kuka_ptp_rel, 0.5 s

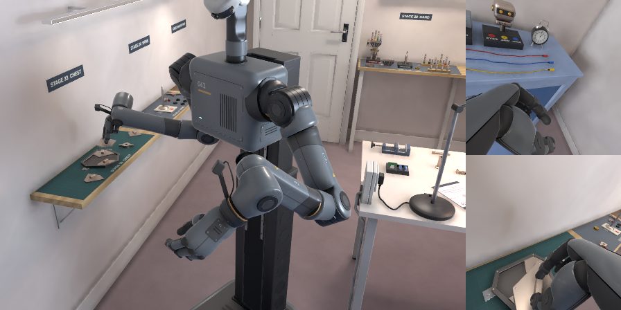R joints -29 3 43 125 -7 -82 84, 174 -635 129, 33 -12 -94, -49 -87 -6, 11, tips 17 27 123, 25 63 125, 6 45 64, -14 43 56. L joints 2 38 18 125 69 -85 63, 517 284 307, 3 -82 -57, -90 -27 34, 8, tips 16 -29 123, 25 -63 125, 6 -44 75, -13 -40 67. Torso joints 754. Base. Camera 959 888 887, -63 -63 -46, -70 71 1

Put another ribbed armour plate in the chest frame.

R: PTP_REL {A1 7.13, A2 11.93, A3 -4.76, A4 -22.08, A5 -3.27, A6 -0.51, A7 20.51}
R: GRIP(0.0)
L: PTP_REL {A1 -0.10, A2 -0.02, A3 0.17, A4 -0.04, A5 0.13, A6 -0.01, A7 -0.15}
